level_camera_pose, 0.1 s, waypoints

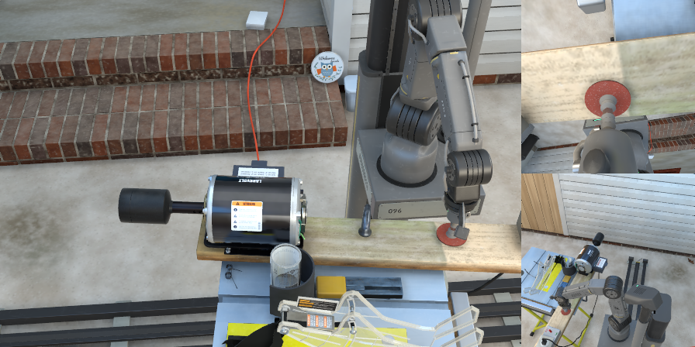R 390 1134 989, 0 100 0, -100 0 -6, 0. Base. Camera 2090, -2 69 72, 100 2 0
R597784497500600500400500494000 B500500500

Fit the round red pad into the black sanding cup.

R595769497511599499401511494000
